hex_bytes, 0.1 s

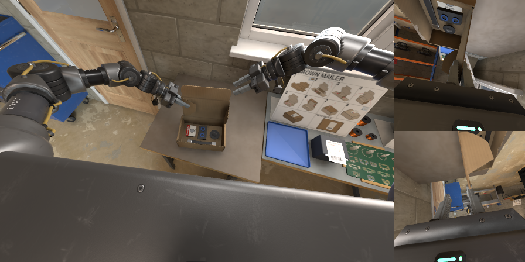R 170 437 438, -71 70 11, -15 0 -99, 40. L -48 541 433, 81 57 -12, 15 0 99, 7. Base. Camera 725, 0 89 47, 100 0 0

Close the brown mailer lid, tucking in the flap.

7197E58BE8108757F7A2A800800800800800800FFF800800800
